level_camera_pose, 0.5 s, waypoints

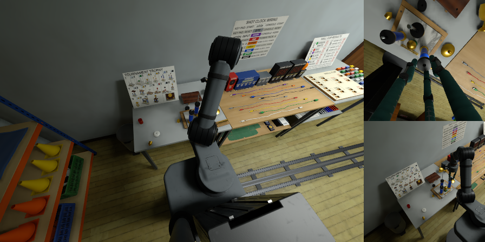R 198 648 579, 0 100 0, 0 0 100, 41. Base. Head -17 56. Camera 1614, 0 83 56, 100 0 0
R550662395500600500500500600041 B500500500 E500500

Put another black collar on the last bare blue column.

R550664395500600500500500600037
